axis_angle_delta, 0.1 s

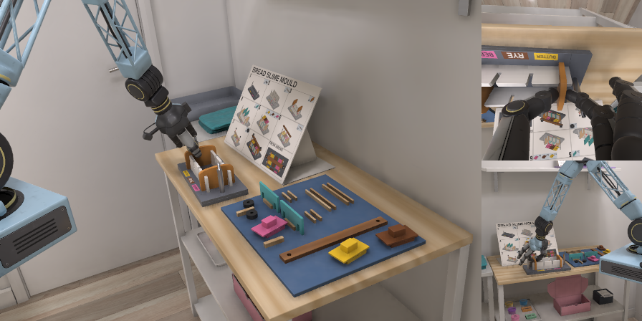R 731 79 83, 41 -14 -90, 51 85 10, 9, tips 0 -18 175, 30 95 176, 0 15 177, -30 95 176. Camera -215 -858 633, 71 57 -42, 58 -81 -11

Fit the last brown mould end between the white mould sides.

position: 0.0 0.0 0.0; gripper: 2.3; thumb: 0.0 -0.8 0.1; index: 0.0 2.0 -1.1; middle: 0.0 0.6 -0.1; ring: 0.0 1.6 -0.9
